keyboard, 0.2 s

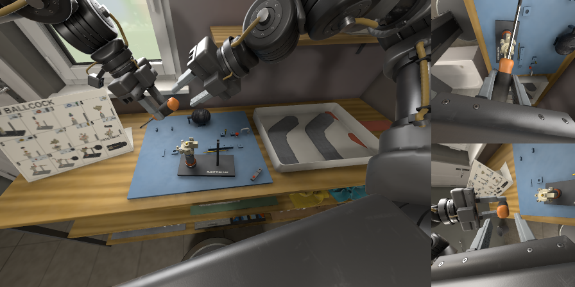R -71 188 314, -76 62 17, 64 75 15, 46. L -151 249 333, 40 92 1, 17 -8 98, 31. Base. Head -16 50. Camera 1398, 0 76 65, 100 0 0

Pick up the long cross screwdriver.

L> r1 s1 x31
